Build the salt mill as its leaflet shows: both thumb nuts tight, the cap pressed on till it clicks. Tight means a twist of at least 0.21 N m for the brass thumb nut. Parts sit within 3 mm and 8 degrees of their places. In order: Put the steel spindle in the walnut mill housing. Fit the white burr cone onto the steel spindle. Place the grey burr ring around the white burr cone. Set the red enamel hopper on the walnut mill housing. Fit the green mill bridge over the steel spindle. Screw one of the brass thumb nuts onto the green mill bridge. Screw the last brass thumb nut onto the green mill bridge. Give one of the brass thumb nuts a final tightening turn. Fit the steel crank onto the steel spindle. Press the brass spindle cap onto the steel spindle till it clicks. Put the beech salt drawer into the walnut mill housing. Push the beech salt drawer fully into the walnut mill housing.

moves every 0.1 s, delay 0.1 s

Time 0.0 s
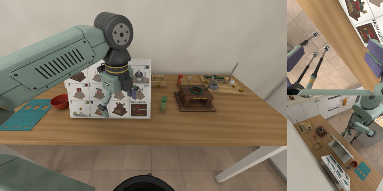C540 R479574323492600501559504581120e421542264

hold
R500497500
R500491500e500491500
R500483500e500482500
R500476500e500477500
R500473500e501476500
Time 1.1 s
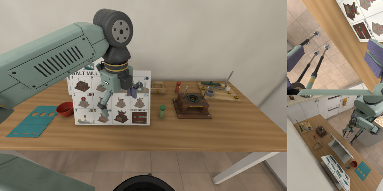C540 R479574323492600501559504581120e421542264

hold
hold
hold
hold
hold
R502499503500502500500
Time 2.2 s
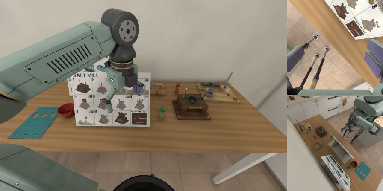C540 R486572331494600506574500568120e424542276

R539486537508527500500
R545484538508529500500
R548483537508530501500
R551483535509531501500
R553483530510530501500
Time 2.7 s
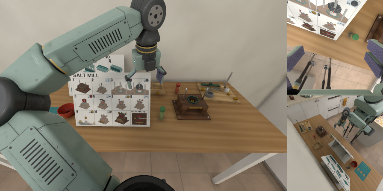C540 R508564350500598520597495522120e438540298

R552484525509527502500e532498533
R548486520509524502500e530500529
R541488515508520501500e525500522
R532490510506515501500e520499515
R522493507504511501500
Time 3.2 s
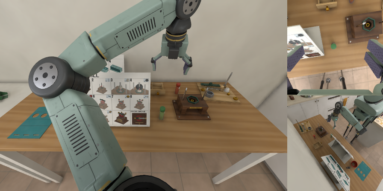C540 R533556361509594532597499476120e454538312

R512497504503506500500
hold
hold
hold
B500499500
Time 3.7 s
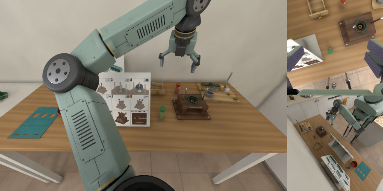C540 R538555363511593534595500469120e456538313

B500497500
B500493500
B501490500
B501487501
B501484501
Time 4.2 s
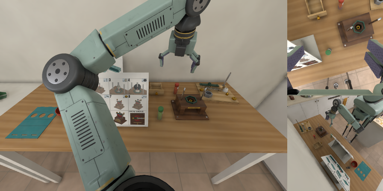C540 R538555363511593534595500469120e456538313

B501480501
B501477500
B502475500
B502473501
B502470501
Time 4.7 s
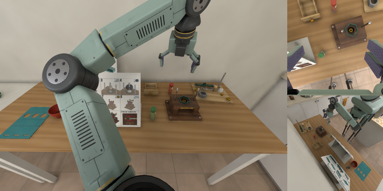C540 R538555363511593534595500469120e456538313

B502467501
B502465501
B502464501
B502462501
B502460501
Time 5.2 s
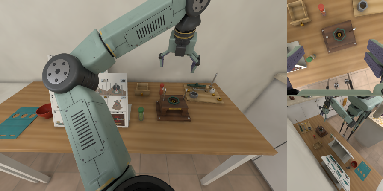C540 R538555363511593534595500469120e456538313

R501500500 B503458501
B503456501
B503456501
B503455501
B503455501
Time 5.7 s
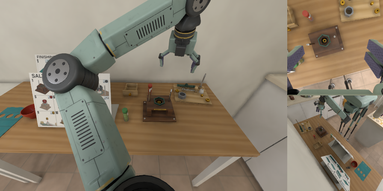C540 R538555363511593534595500469120e456538313

B502455502
B502454502
B503454501
B503455501
B503456501
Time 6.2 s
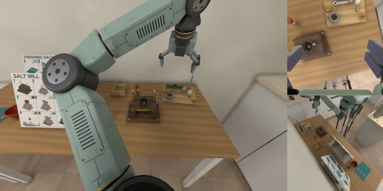C540 R538555363511593534595500469120e455538313

B503457501
B503457501
B502459501
B502461501
B502462501
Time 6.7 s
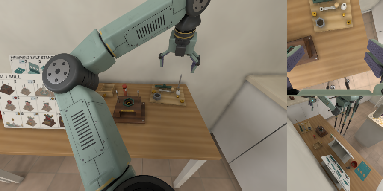C540 R538555363511593534595500469120e456538313

B502463501
B502466501
B502469501
B502471501
B502473501
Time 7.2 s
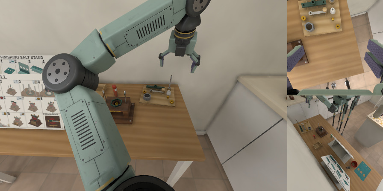C540 R538555363511593534595500469120e456538313

B502476501
B501479501
B501482501
B501484500
B501488500
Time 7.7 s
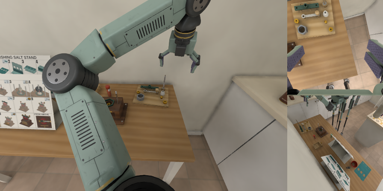C540 R538555363511593534595500469120e456538313

B500491500
B500494500
hold
hold
hold
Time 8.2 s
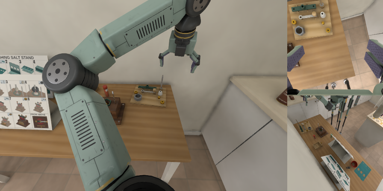C540 R538555363511593534595500469120e456538313

hold
hold
R500505512500499500460
R500510525500497500460
R500514536500496500460
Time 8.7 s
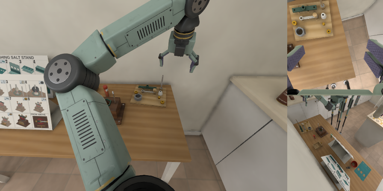C540 R538557368510593534596500471113e457539314

R500516543500495500460
R500518547500494500460
R500519549501494500460
R500519550502494500460
R500518550501494500462
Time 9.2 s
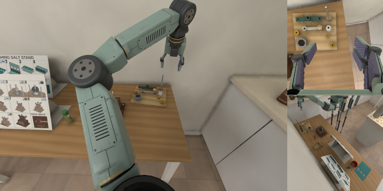C540 R538566393506593535598500481069e467543322

R500518549501494500500
R500520550501494500500
R500524547502494499500
R500526542502495500500
R500529534502496500500
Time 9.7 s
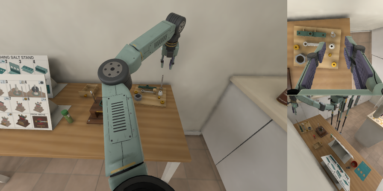C540 R538578418503593536600500492040e482550330

R501528525501497500500
R500523515
R500515507
R500508502
hold
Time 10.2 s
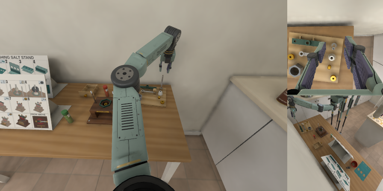C540 R538589425502593536600500494040e486555333

hold
R499507500501503500500
R498515499501507499500
R497524499500508499500
R498529499500507500500
